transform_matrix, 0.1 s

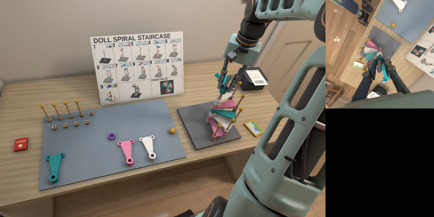R 418 -366 253, 0 0 -100, 81 59 0, 25. Base. Camera 62 152 770, 52 -37 -77, -47 -88 10
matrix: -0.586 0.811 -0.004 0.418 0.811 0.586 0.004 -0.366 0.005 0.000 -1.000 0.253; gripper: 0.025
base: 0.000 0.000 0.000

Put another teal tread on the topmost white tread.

matrix: -0.585 0.811 -0.001 0.418 0.811 0.585 0.002 -0.366 0.002 0.001 -1.000 0.223; gripper: 0.020
